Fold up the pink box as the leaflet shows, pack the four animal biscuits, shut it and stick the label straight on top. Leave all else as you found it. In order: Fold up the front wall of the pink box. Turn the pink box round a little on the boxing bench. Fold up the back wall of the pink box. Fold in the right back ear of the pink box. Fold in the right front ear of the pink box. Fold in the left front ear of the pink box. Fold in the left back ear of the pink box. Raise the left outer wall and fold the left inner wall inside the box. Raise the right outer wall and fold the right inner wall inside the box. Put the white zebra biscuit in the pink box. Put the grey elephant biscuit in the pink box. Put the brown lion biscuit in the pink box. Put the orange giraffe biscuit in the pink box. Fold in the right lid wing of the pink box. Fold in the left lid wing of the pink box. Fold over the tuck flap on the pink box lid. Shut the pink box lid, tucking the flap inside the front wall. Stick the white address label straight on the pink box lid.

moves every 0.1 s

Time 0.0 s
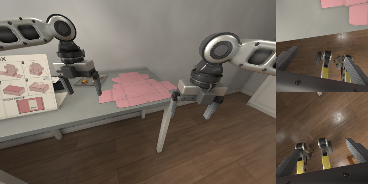C532 R544562306500600500600500494110e608518274 L445552325500600500600500494110e393508277 E504532

hold
R500498500 L500498500
R500491500e500491500 L500491500e500491500
R500483500e500482500 L500483500e500482500
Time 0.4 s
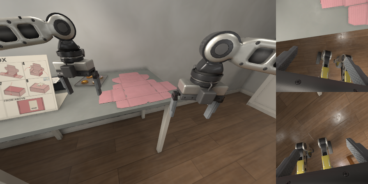C532 R544561306500600500600500494110e608519274 L445552325500600500600500494110e393510277 E504532

R500476500e500477500 L500476500e500477500
R500473500e499476500 L500473500e501477500
R500476500e499478500 L500476500e501478500
R500479500e500480500 L500479500e500480500
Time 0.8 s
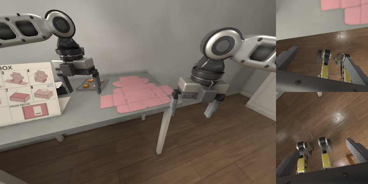C532 R544560306500600500600500494110e608517274 L445550325500600500600500494110e393508277 E504532

R500481500e500481500 L500481500e500480500
R500481500e500481500 L500481500e500481500
R500483500e500482500 L500482500e500482500
R500486500e501483500 L500487500e499483500
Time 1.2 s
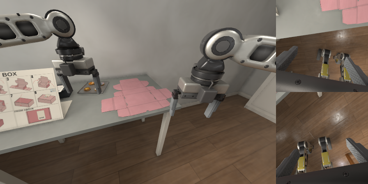C532 R544560306500600500600500494110e608519274 L445550325500600500600500494110e393509277 E504532

Re501489500 L500494500e499489500
hold
hold
hold
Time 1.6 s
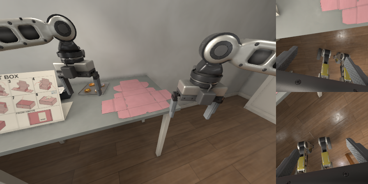C532 R544562305500600500600500494110e608518274 L445552325500600500600500494110e393508277 E504532

hold
hold
B506500500
B516500500
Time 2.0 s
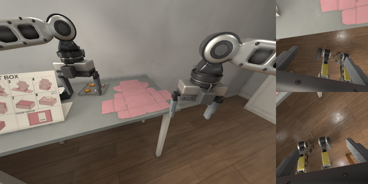C532 R544562306500600500600500494110e608518274 L445552325500600500600500494110e393508277 E504532

B528500500
B539500500
B548500500
B556500500
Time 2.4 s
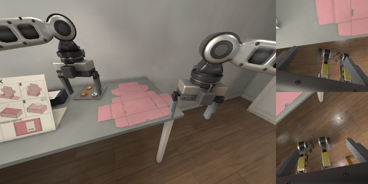C532 R544562306500600500600500494110e608518271 L445552325500600500600500494110e393508274 E504532

B561500500
B565500500
B566500501
B566500501
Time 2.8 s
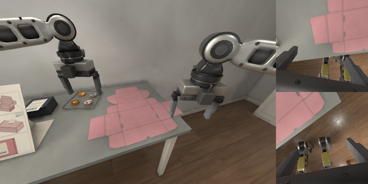C532 R544562305500600500600500494110e608518270 L445552325500600500600500494110e393508273 E504532

B563500500
B558500500
B551500500
B543500500
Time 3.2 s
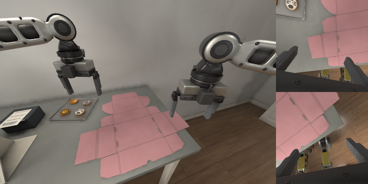C532 R544562305500600500600500494110e608518272 L445552325500600500600500494110e393508274 E504532

B533500500
B522500500
B510500500
hold
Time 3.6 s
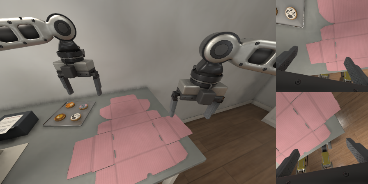C532 R544562305500600500600500494110e608518274 L445552325500600500600500494110e393508277 E504532

hold
hold
hold
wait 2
E503504
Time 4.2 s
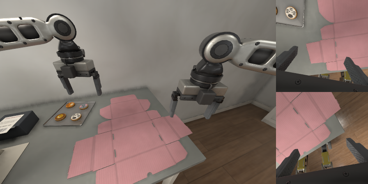C532 R544562305500600500600500494110e608518274 L446552325500600500600500494110e393508277 E504532

E515522
E532545
E543561
E540556
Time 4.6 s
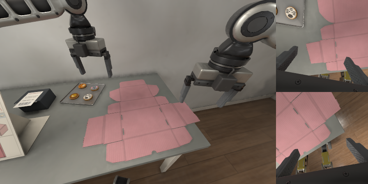C543 R554557301500600500598500481110e613514261 L459547333500600500598500481110e401504292 E511542

hold
hold
hold
hold
hold
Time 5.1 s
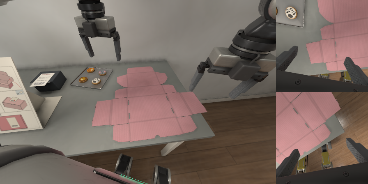C548 R558555298500600500597500475110e615512255 L466545336500600500597500475110e405502299 E515548

hold
hold
R496506496500492500460 L508510497500498500480
R491513492500483500460 L517521494500495500500
R486520488500474500460 L527533490500492500500
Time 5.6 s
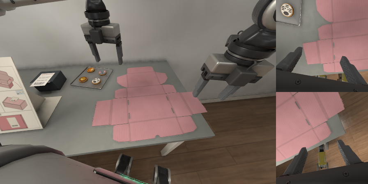C548 R556559296500600500600500492069e615513256 L471551335500600500598500480090e406503301 E515548

R483525485500467500460 L534542488500489500500
R482527484500463500460 L537547486500488500500e525506517
R482527484500462500468 L538547486500489500500e528507517
R483527483500463500500 L536547487500489499500e530510517
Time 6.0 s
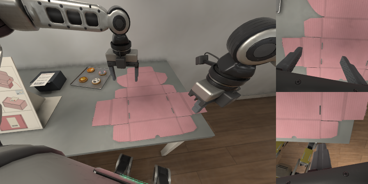C548 R549569290500600500592500538000e614519259 L485569330499600500600501495090e417505308 E515548

R483528483500463500500 L534549487500489499500
R483528484500463500500e495511510 L530551489500488500500
R484528484500463500500 L524553492500489500500
R484527485500462500500 L514545495500493499500
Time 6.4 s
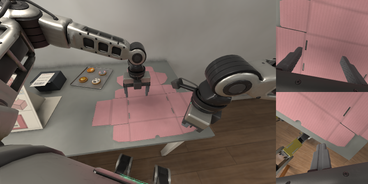C548 R541583282500600500552500585000e611524264 L498594325499600499599501513090e430513315 E515548

R484527485499462500500 L506534498
R484527485500463500500 L502522499
R485527486500464501500 L501516500
R488522489500471500500 L500512500
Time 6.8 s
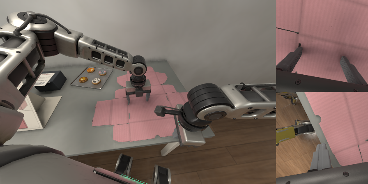C548 R535595276500600500501500600000e607532269 L499603324500600500599500514090e433520317 E515548

R491515492500479500500 L499510500
R495508496500489500500 L499507500
hold
R500500501500500500500
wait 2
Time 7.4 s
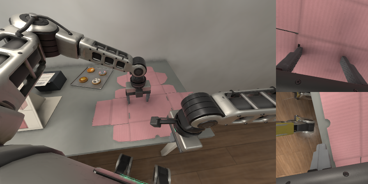C548 R533598274500600500486500599000e604534272 L499603325500600500599500514090e433521317 E515548

hold
R500511503 L499508500
R500521504e498509501 L499509500e504501501
R500520504
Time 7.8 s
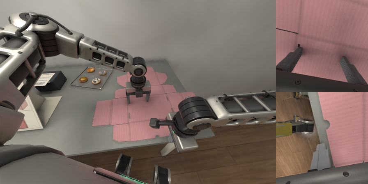C548 R533602275500600500487500599000e604536272 L499603325500600500599500514090e434520317 E515548

R499512503
R499505505
R499503508
R499499508
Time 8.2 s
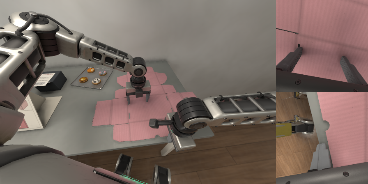C547 R533604277500600500486500599000e604537272 L499604325500600500599500514090e434520317 E515548

R499496507
R500496499
R500499496
R501504497
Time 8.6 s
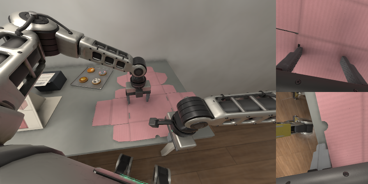C548 R532604276500600500486500599000e604537272 L499604325500600500599500514090e434520317 E515548

R501507500
R500505504
R499503507
R499501508
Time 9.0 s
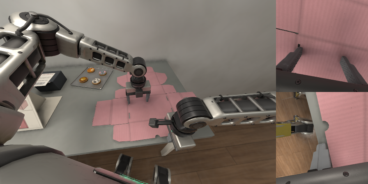C547 R532604277500600500486500599000e603538272 L499604325500600500599500514090e434520317 E515548

R499499507
R500496504504500501500
R500491503508500501500
R499485505512500502500
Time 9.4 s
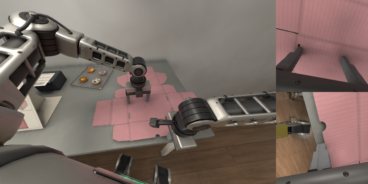C548 R532602278499600507486493599000e604537272 L499604325500600500599500514090e434520317 E515548

R499480507513500502500
R498475513510500502500
R497471520507500501500
R495473528
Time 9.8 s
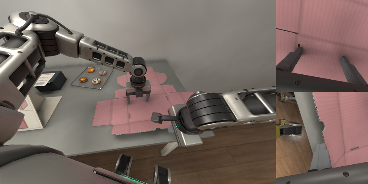C548 R532591283498598520486480597000e605531271 L499604325500600500599500514090e434520317 E515548

R494478534
R494486540
R494495544e490493508
R495506543503500501500
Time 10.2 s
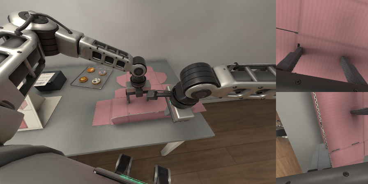C548 R529586299497598521486479597000e602526274 L499603325500600500599500514090e434519317 E515548

R495513541505500501500
R496520534505500500500
R497523526504500500500
R499517514
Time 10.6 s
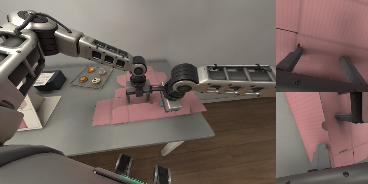C548 R528592311496596527487473595000e598530277 L499603325500600500599500514090e434519317 E515548

R500507504
R502496494499500500500
R503485483494500499540
R505474469480501497540
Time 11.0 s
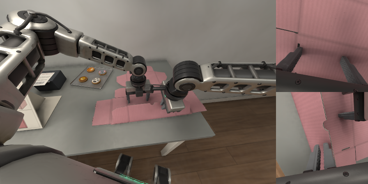C548 R528588306497598520486480597024e599528276 L499603325500600500599500514090e434519317 E515548

R505467463469501496535
R503476474476500497500
R501491489489499499500
hold
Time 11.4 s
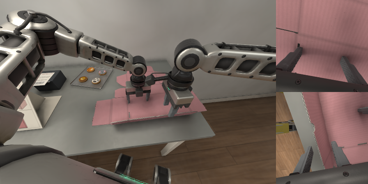C548 R530580297501600493486507599044e597524277 L499603325500600500599500514090e434519317 E515548

R500500500
hold
hold
R501511494496500499500
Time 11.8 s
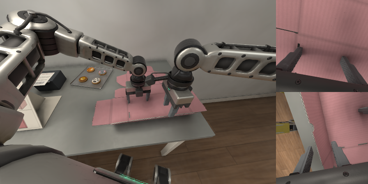C548 R530580297501600493486507599044e597524277 L499603325500600500599500514090e434519317 E515548

R502521490494499499492
R501520500499499500500
R499512514507500501481
R498506516509500501500e500498500
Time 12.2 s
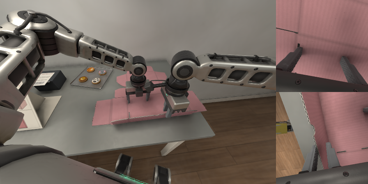C548 R530587298501600495485505599020e597528278 L499603325500600500599500514090e434519317 E515548

R499503511507500501480 L499508499
R500501506504500501500 L499500499
L500493499500501500500
R500500500500503500500 L503492502500504500500
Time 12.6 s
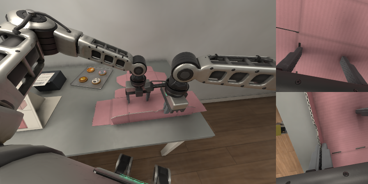C548 R529588300500600500486500599003e598527277 L499601325500600500599500513090e433519316 E515548

R500500499500506500500 L506495506500506500500
R500500498500510500500 L509499509500510500500
R500500498500513500500 L512500510500513500500
R500500499500515500500 L514500511500514500500
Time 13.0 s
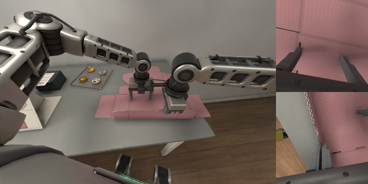C548 R529588299500600501502499600002e598527277 L504601328500600500600500497090e437519317 E515548

R499500499499515500500 L514500511500514500500
R499500500499514500500 L514500511500514500500
R499501500500514500500 L515500511500515500500
R498501501500514500500 L515501511500514500500
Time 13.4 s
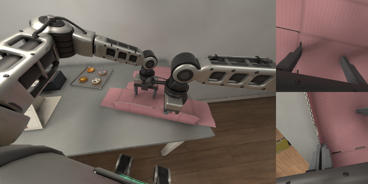C548 R529588299500600500523500597002e597528277 L510601333500600500597500476090e443522318 E515548

R498501501500513500500 L515501510500513499500e517502501
R499501501500511500500 L513500507500511499500
R499501501500508500500 L509501505501508500500
R499501501500505501500 L504509503500504500500
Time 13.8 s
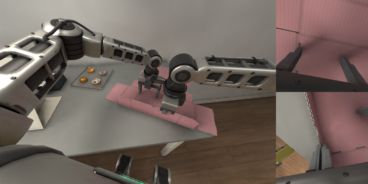C548 R528589300501600501537499593002e596528278 L515602336500600500593500462090e449523318 E515548

L501516502500502500500
L500513500
hold
hold
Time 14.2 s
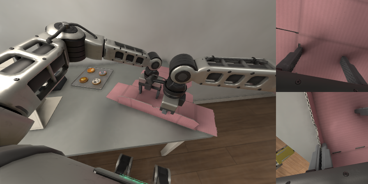C548 R528589300501600501538499593002e597529278 L515604337500600500592500461090e450525319 E515548

R499496497499500501538
R498490492499500501540
R499480483499502500540
R503474476499505500533
